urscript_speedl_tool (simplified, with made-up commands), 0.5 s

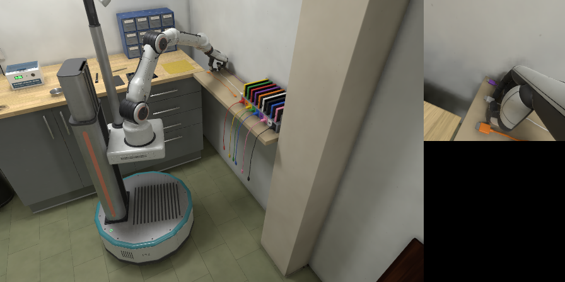R 34 824 1856, -2 99 16, 91 -4 40, 0, tips 25 49 154, 26 80 157, 9 61 100, -14 57 89, -30 56 80. Base. Camera 1728, -1 61 79, 100 1 0

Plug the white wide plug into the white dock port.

speedl(in_tool([0.004, 0.001, -0.022, 0.00, 0.00, 0.00]), a=5)
rq_move(255)
set_thumb([0.001, 0.000, 0.002])
set_index([0.000, 0.000, 0.000])
set_middle([0.000, 0.001, -0.010])
set_ring([0.001, 0.002, -0.010])
set_little([-0.001, 0.002, -0.008])
set_base([0.000, 0.000, 0.000])
